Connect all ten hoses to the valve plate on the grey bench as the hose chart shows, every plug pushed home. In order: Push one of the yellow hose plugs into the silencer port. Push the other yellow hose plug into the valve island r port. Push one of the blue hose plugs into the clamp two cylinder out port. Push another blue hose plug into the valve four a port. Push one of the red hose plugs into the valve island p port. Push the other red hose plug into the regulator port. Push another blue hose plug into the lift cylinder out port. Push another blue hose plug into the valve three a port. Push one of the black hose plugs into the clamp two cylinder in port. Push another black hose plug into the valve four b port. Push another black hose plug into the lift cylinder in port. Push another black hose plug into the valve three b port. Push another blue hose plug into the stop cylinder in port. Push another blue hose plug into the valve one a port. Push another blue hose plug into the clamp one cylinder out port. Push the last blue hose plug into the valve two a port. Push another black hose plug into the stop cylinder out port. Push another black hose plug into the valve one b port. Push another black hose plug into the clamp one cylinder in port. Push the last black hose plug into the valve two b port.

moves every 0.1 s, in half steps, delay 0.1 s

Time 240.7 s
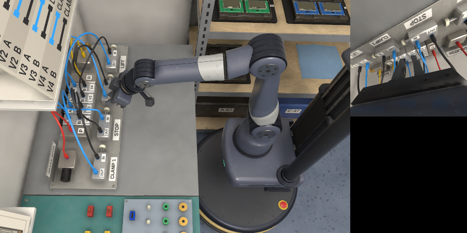C561 R454737394442581510483499401023e566666389

R581456448501516508500
R582454446503516510500
R580456444502516512500
R578458444502516512500
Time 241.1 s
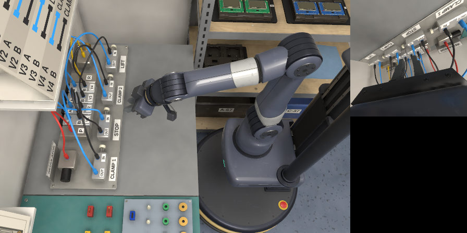C561 R472727382437576518471499404023e587663388

R571460447505516511500
R556468459505514509500
R538478473503510506500
R518490486499506504500
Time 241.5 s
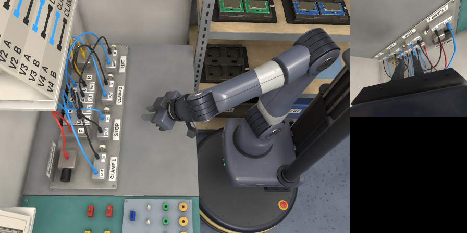C561 R486720372434570528461499408023e599663393

hold
hold
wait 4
R498500500
hold
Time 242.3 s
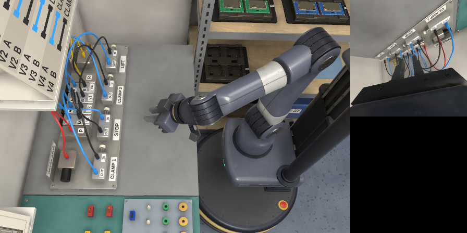C561 R487719370434569528459498409023e599663394

R500500500
hold
hold
hold
